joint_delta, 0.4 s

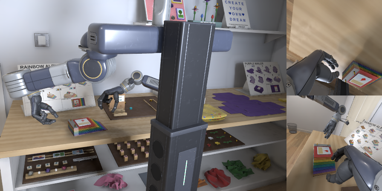R joints 44 41 -78 97 75 -60 -16, 425 22 98, -19 38 -90, 53 81 23, 47, tips 15 10 124, 24 71 126, 6 73 125, -10 40 66, -22 39 60. L joints 47 73 -89 52 95 -103 71, 462 283 72, -53 -72 -44, -3 -51 86, 10, tips 15 -34 125, 23 -59 125, 6 -59 125, -10 -40 66, -22 -40 59. Torso joints 581. Base. Camera -657 515 556, 79 -53 -30, -54 -84 6

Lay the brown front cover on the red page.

R757388499469582470469475t500518500i500492500m500490500r500500500l501500500 L498500500498500500500500t500500500i500500500m500500500r500500499l500500500 B500500500
